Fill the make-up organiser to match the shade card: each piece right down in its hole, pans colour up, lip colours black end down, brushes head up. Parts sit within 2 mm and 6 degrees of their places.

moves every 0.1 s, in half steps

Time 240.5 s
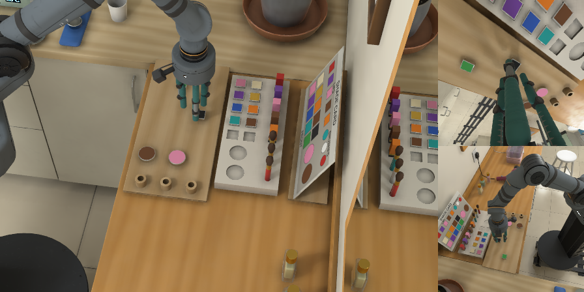C555 R489857532500600500593500462042e451739521

R520504500500498498500
R508504501
R502504502
R500504500
hold
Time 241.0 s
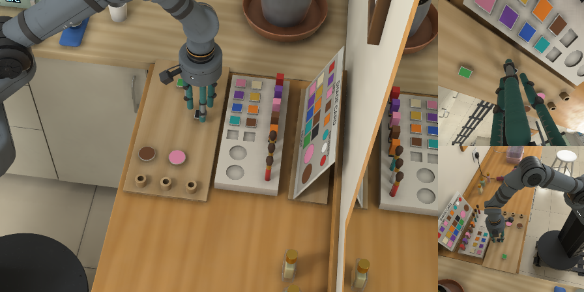C555 R492858532500600500593500463042e453741521

R500502500
hold
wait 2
R500508500
R500516500
R500516500
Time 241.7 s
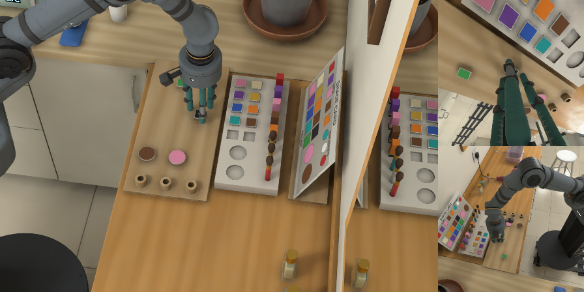C555 R492860532500600500593500463042e454743521

R500512500500502500484
R500506500
R500502500500500500500
hold
R500502500
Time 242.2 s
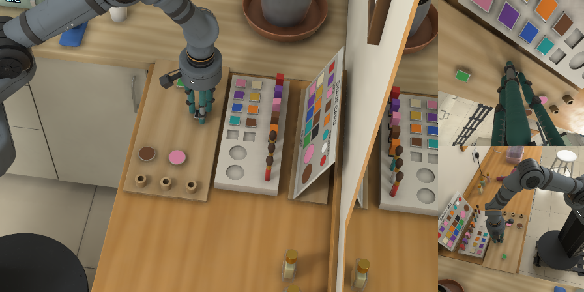C555 R492862532500600500593500463032e454744522

hold
R500502500500500500494
R500500498
R506488497
R517476491
R538466477
R561466463
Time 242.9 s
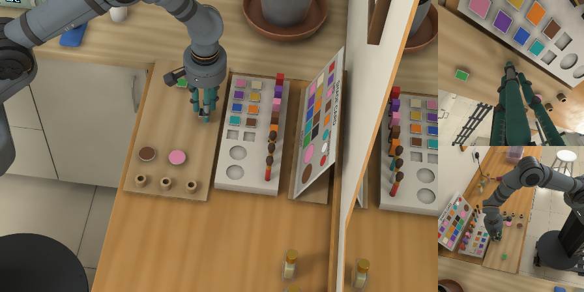C555 R496857530500600500593499463032e455742519

R580480451
R589494447500502500500
R589500449
R578500454502502498500
R555502469
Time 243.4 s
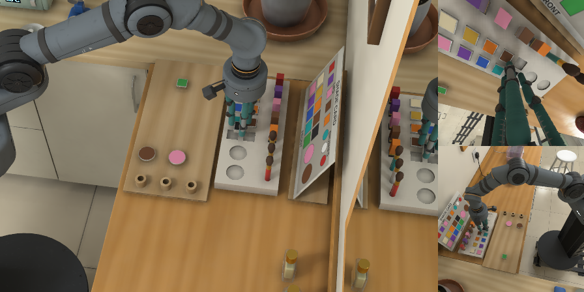C555 R518854516499600500592501461032e468753507

R532502483
R512504495
R502504500
R500504500
hold
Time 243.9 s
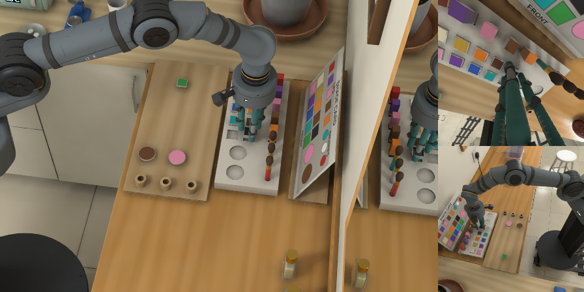C555 R522855514500600500592500461032e470756505

hold
hold
R500502500
R502504498498502500500
R502506498
R500508498
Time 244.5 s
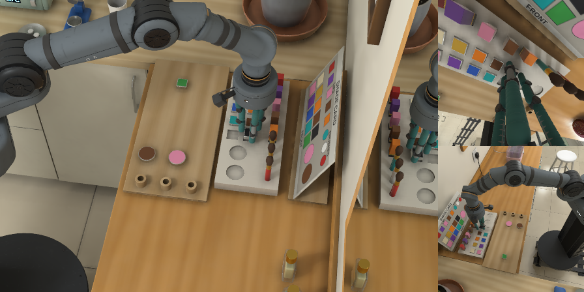C555 R522856514500600500592500460032e470757505

R500510498
R500512500
R500512500
hold
hold
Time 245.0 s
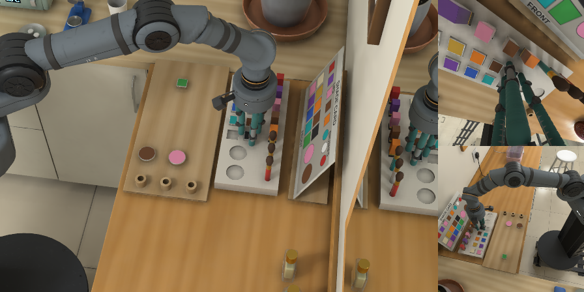C555 R522858514500600500592500460032e470758505

R500500500500500500510
R500500500500500500506
hold
hold
hold
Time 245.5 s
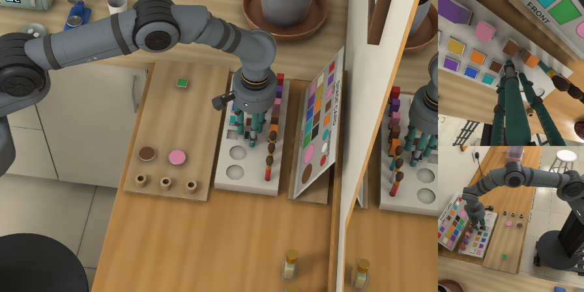C555 R522858513500600500592500460038e470758505

R498490502
R493480507500500500504
R480474522
R463476539
R447484556e462462545
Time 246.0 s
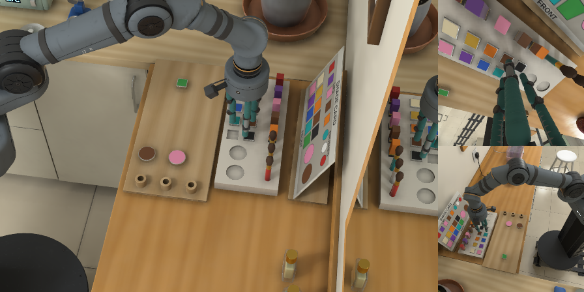C555 R517853520501600500592499460042e467752508

R436494567e457468555
R430500572e455470556
R428500572500498502500e457472553
R430500570e456476550
R430500572
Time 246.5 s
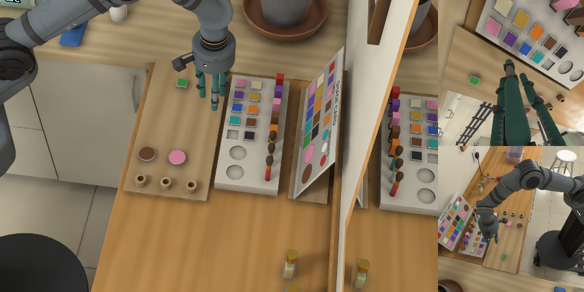C555 R497853539500600500592500461042e454744523

R430500572
R430500572
R436500565500498500500
R447502554
R467510535
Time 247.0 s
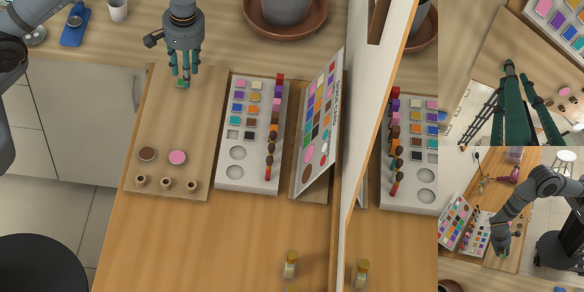C555 R481853557501600500592499462042e443739536

R485514517
R496518506
R498518500
R500514500
R500510500
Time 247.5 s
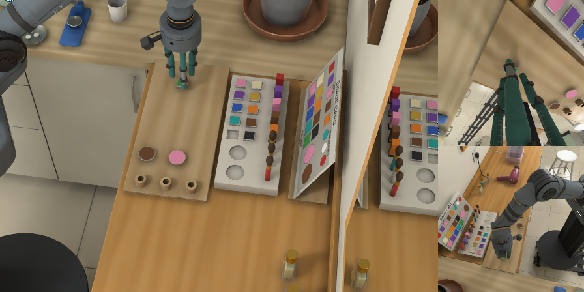C555 R479858558500600500592500462042e443742538

hold
R500502500
hold
hold
R500508500
R500516500
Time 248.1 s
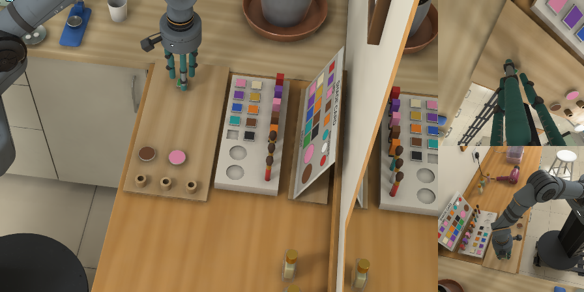C555 R479859558500600500592500462042e443743538

R500516500500502500500
R502510500500502500485
R502506500
R500504500
hold
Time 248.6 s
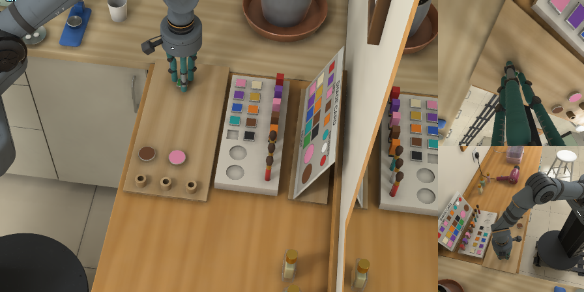C555 R480862558500600500592500461032e444745539

hold
R503490494
R509478487500500500494
R525468468
R540466449
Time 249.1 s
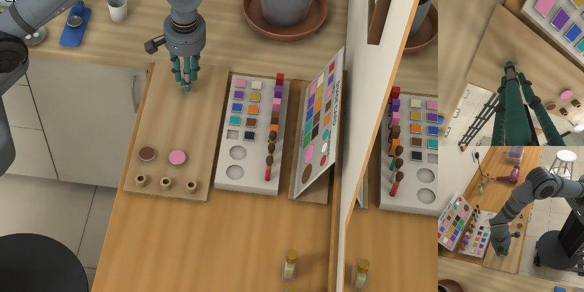C555 R483856553500600500592500461032e445742536

R552478432
R559490423
R563498417
R563500419
R561500419
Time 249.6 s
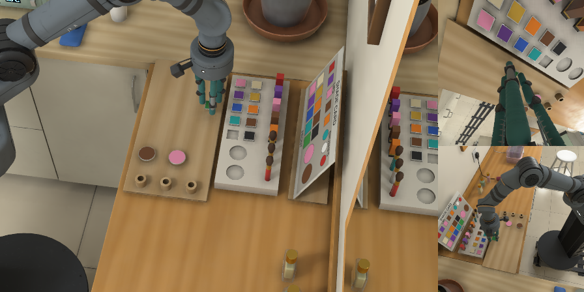C555 R500854532500600500592500461032e455742521

R561500421
R556500429
R545502440
R532502459
R516502481
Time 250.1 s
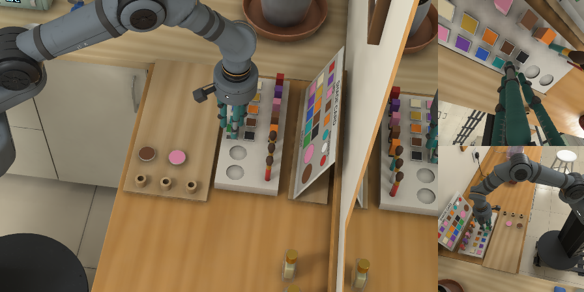C555 R512854516500600500592501461032e464747508

R506504495
R502504498
R500504500
hold
hold
hold
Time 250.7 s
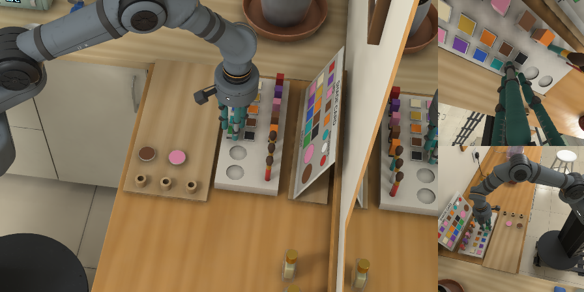C555 R512855515500600500592500461032e464748507

R500502500
R500506500500502500500
R500508500
R500510500500502500500
R500512500
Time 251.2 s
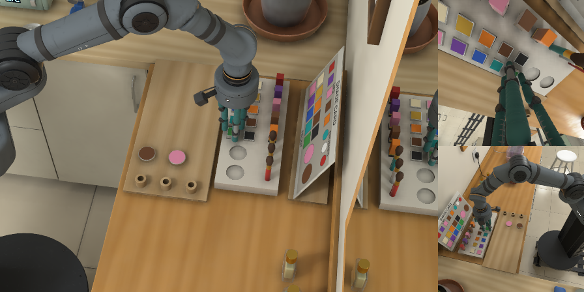C555 R512857515500600500592500460032e465749508

R500512500
R500508500
hold
hold
R500502500500500502510
R500502500500500500506
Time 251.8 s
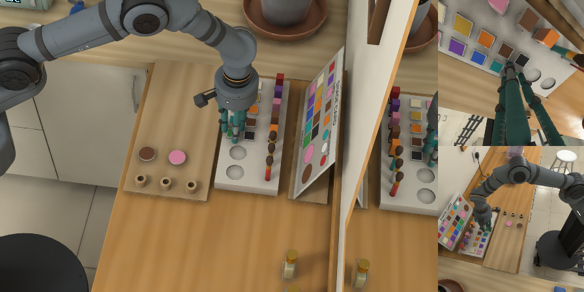C555 R512858515500600500592500460032e465750508

R500502500500500500500
Re496506504
R500498500
R498490500
R487482493500500500514
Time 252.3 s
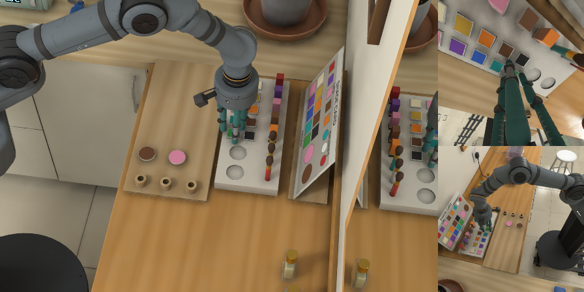C555 R512858515500600500592500460038e464750508

R469478483
R446484473
R425492465500498500500
R413498460
R409498458
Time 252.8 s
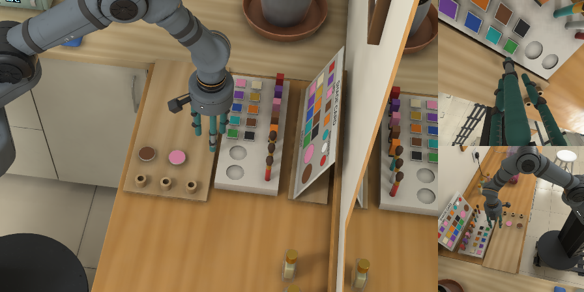C555 R496854507501600501592499461052e456737505

R415500459
R423502463
R442504473500498502500
R467508485
R486512495
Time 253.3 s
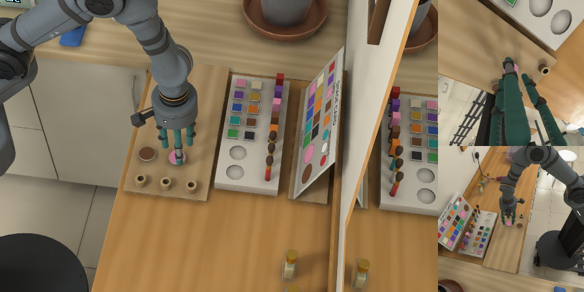C555 R478855499501600501592499461052e449730500

R496514498
R500514500498500502500
R500510500
R500506500
hold
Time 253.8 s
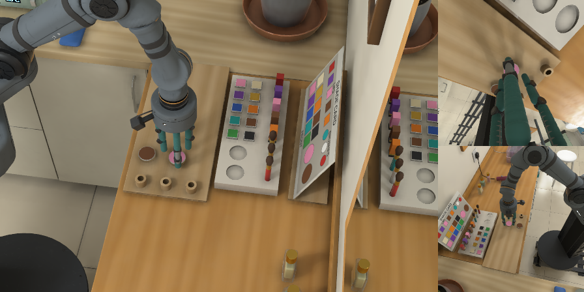C555 R478858499500600500592500461052e450733500

hold
hold
R500508500
R500516500
R500516500
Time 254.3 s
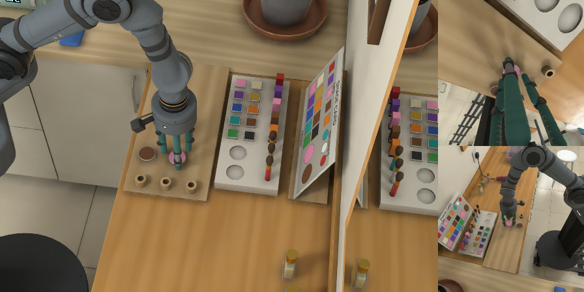C555 R478861499500600500592500461052e451734500

R500512500500500500484
R500506500
R500504500
hold
hold
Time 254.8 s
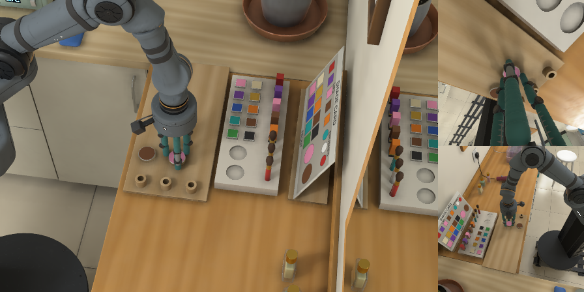C555 R478862499500600500592500461041e452735500

hold
R500500500500500500494
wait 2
R508488501
R520474500
R548466502
R576466506
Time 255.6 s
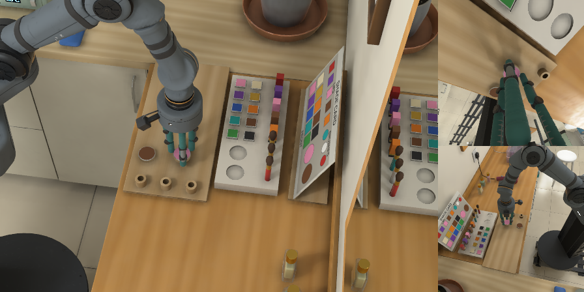C555 R483857499500600500592500461041e452733500

R596480506
R606494507
R604502507
R594502506
R566502506
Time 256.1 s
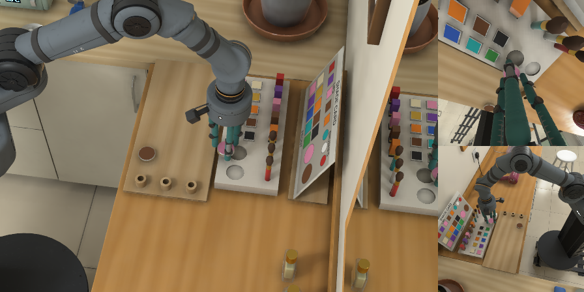C555 R510854501499600500592501461041e464744499

R538502503
R516504501
R504504500
R502504500
R500504500
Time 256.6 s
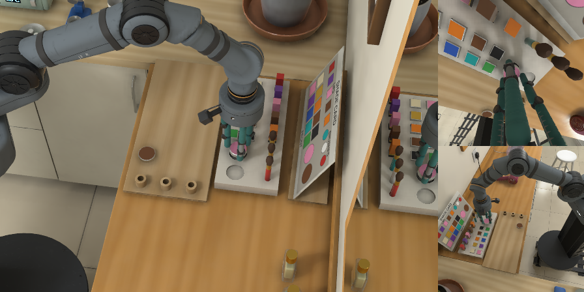C555 R515855501500600500592500461041e467748498

hold
hold
hold
R500502500
R500504500
R500506500
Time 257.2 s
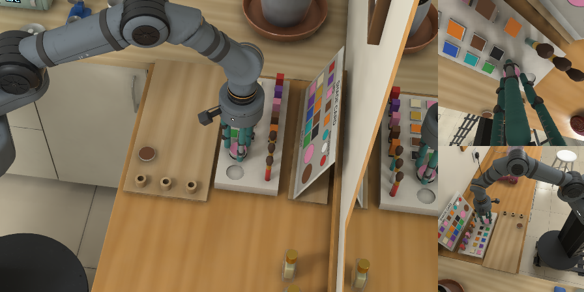C555 R515856501500600500592500461041e467748498

R500508500
R500510500
R500512500
R500510498
hold
